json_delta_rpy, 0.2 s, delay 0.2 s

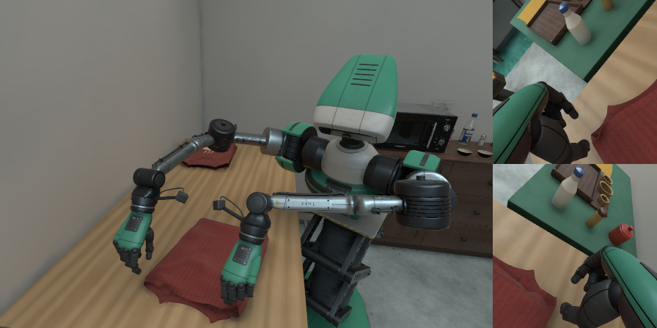R 709 -261 899, -7 -3 -100, 89 44 -7, 18, tips 15 24 124, 15 70 125, 6 43 74, -10 41 66, -21 39 59. L 608 -26 897, -10 -3 -99, -96 -27 10, 20, tips 15 -22 124, 15 -72 126, 7 -44 75, -10 -40 66, -22 -39 60. Base. Camera 939 264 1434, -70 -58 -42, -66 75 4

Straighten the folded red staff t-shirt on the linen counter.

{"right": {"position": {"x": 1.3, "y": -0.3, "z": -8.5}, "rotation": {"roll": -1.2, "pitch": 2.6, "yaw": -0.9}, "grip": 0.16, "thumb": {"thumb_x": 0.2, "thumb_y": 1.9, "thumb_z": 0.5}, "index": {"index_x": 0.3, "index_y": -1.0, "index_z": 0.0}, "middle": {"middle_x": 1.1, "middle_y": -0.1, "middle_z": 0.3}}, "left": {"position": {"x": -0.4, "y": 2.7, "z": -8.0}, "rotation": {"roll": -1.1, "pitch": 3.8, "yaw": 0.8}, "grip": 0.17, "middle": {"middle_x": -1.0, "middle_y": 0.0, "middle_z": -0.1}}}
